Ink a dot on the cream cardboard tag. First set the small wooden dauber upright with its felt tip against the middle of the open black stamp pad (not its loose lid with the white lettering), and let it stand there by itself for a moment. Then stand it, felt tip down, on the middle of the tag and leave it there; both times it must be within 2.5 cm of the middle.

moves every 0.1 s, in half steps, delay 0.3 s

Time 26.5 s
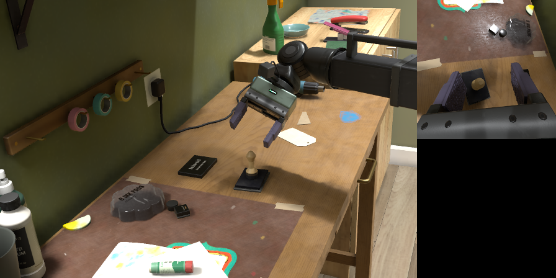C526 R510618496441561447419460543070e557588505

R499522502529484500500
R500522500529482500500
R500520500529482500500
R499518502529482499500
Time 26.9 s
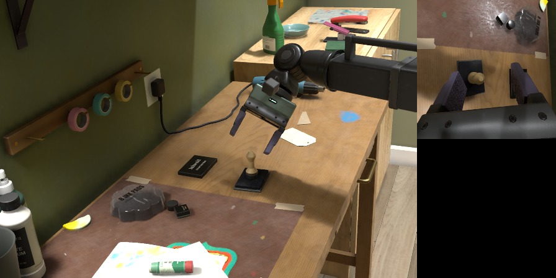C526 R510623497446572456416451523070e555588502

R500516500529480499500
R500516500529480499500
R499516502528480498500
R499514502528480498500
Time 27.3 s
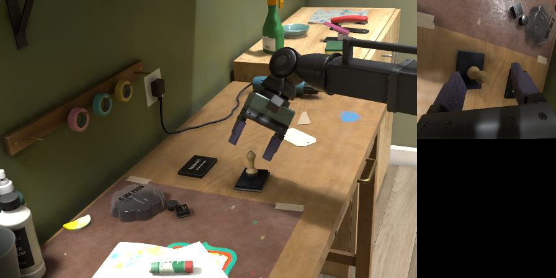C526 R510627497452580466414448500070e552588498

R499514502528478498500
R500512500528478498500
R499510502528478498500
R500508500528476498500
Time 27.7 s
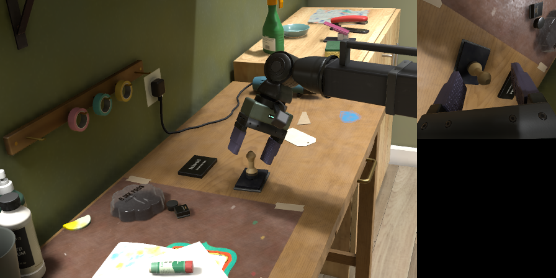C526 R509630497457587477416452475070e550588493

R500508500527476495500
R499506502527478495500
R499504502527476495500
R499504502527476495500
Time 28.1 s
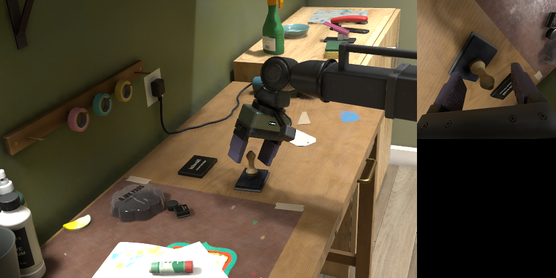C526 R509633497462592489422461451070e548588488

R499502502528476493500
R499502502526476492500
R497500501525476494500
R499498502523476493500
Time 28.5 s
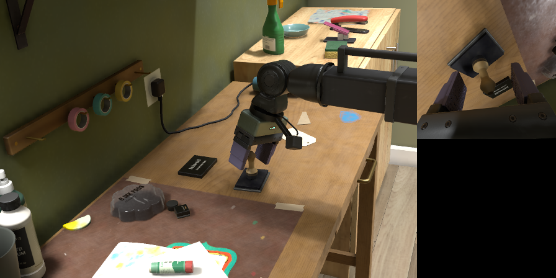C526 R509634498466594501432476431070e547588483

R500498500519482493500
R500500500512490497500
R500500500505494498500
hold
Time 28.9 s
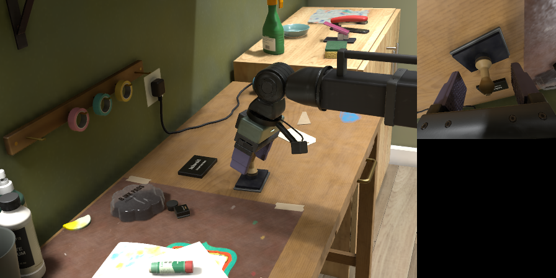C526 R509634498470594513445494416070e545588479

R500500500500500500500
R500500500
R500500500500502500460
R500500500500500500460
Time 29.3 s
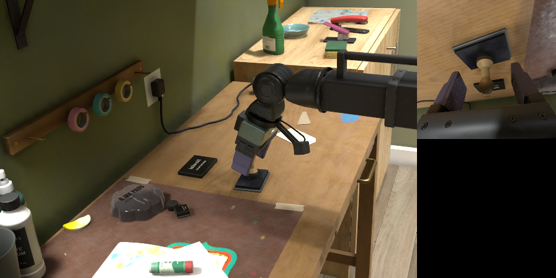C526 R509634498471594517450500413070e545588477

R500500500500500500460
hold
R500500500500500500460
R500500500500500500471
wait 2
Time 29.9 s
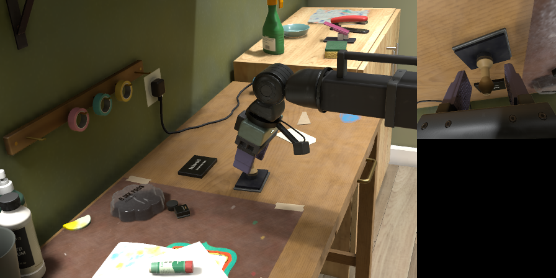C526 R509634498471594517450500414045e545588477

hold
hold
R500496500500500500495
R500484500e500484500
R500470500e500472500
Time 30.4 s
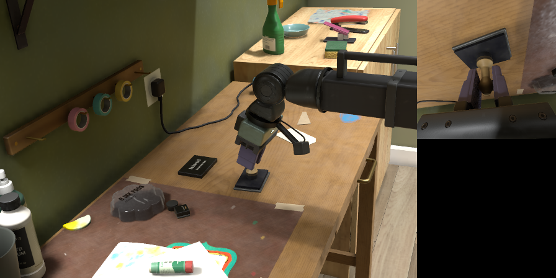C526 R509634498471594517450500414020e545588477

R500468500e500468500
R500478500e500478500
hold
hold
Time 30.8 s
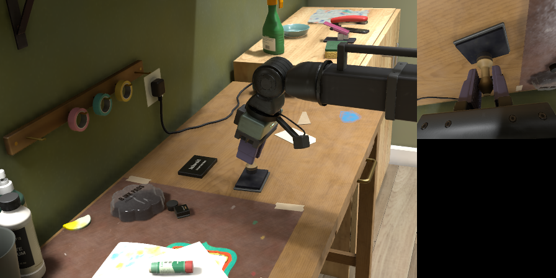C526 R509629498471594517450500414020e545585477

R500500500
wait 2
R509500513500502500500
R519500529500506500500
R531500550500510500500
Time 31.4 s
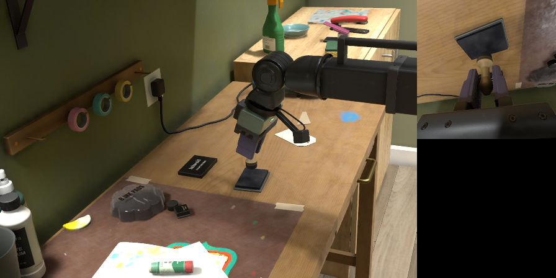C526 R509627498471594517450500414020e545582477

R541500566500514500500
R548500576500516500500
R551500580502516501500
R552500581502516501500
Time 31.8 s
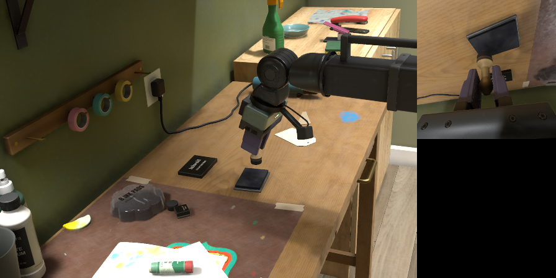C526 R513627504471594519446500416020e548582482

R552500581500516500500
R551500580500516500500
R551500580503516499500
R550500577503516499500
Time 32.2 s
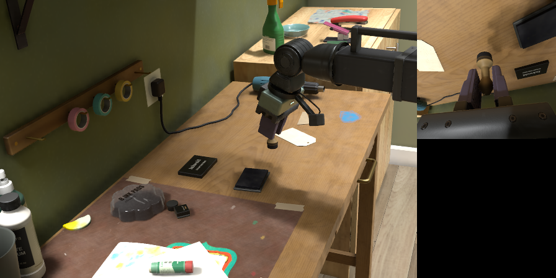C526 R524627522473594522436500423020e556582495

R545500573500516500500
R535500557500512500500
R525500536502508501500
R512500517
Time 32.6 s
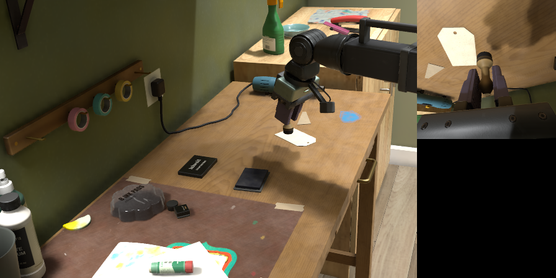C526 R535627539476594525428500431020e564582509

hold
hold
hold
hold
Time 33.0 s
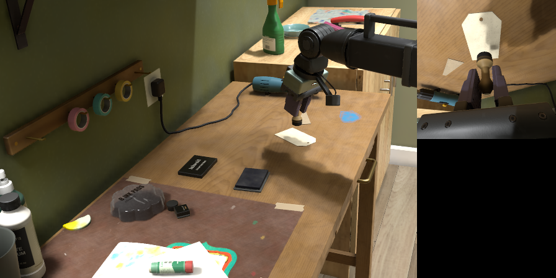C526 R541627548477594527423500436020e568582516

hold
R500510500e499510502
R500526500e499526502
R500540500e499538502
R500540500e497540501
R500530500e497530501
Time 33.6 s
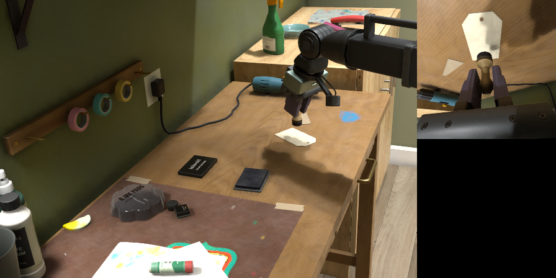C526 R541628548477593527423500436020e568583516

hold
R500502500
hold
hold
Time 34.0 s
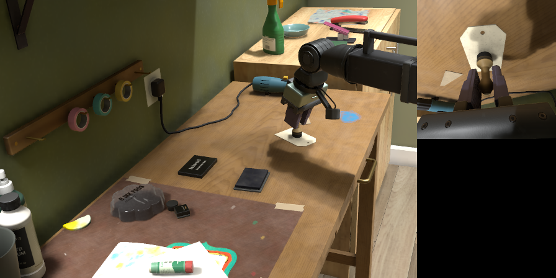C526 R541636548477593527423500436020e568590516

R500500500500500500540
R500500500500500500540
R500500500500500500540
R500500500500500500540
R500500500500500500528
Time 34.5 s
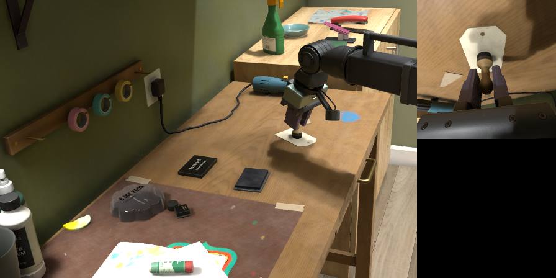C526 R541636548477593527423500436020e568591516

hold
hold
hold
hold
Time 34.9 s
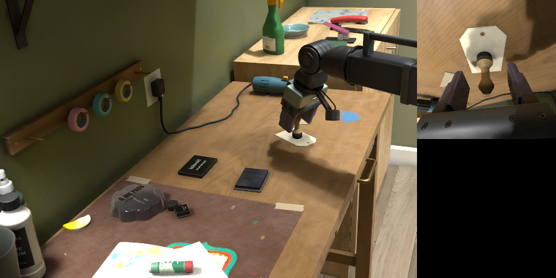C526 R541636548477593527423500436060e568591516

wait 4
R500492500e499492502
R500478500e499478502
R500462500e500464500
R500450500e501456498
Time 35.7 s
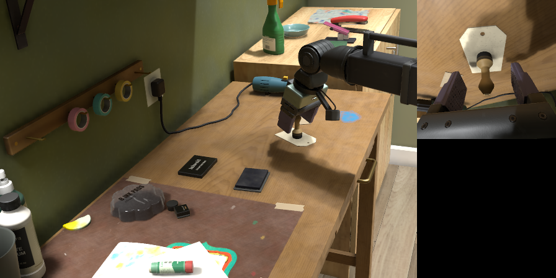C526 R541636548477593527423500436070e568591516

R500442500e502456496
R500444500e502456496
R500444500e501458498
R500446500e500458500
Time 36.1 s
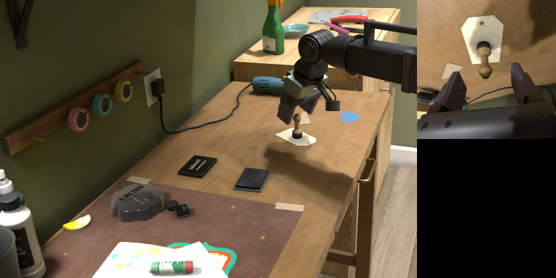C526 R541629548477593527423500436070e568583515

R500446500e499456502
R500446500e499456502
R500446500e500456500
R500450500e497456501
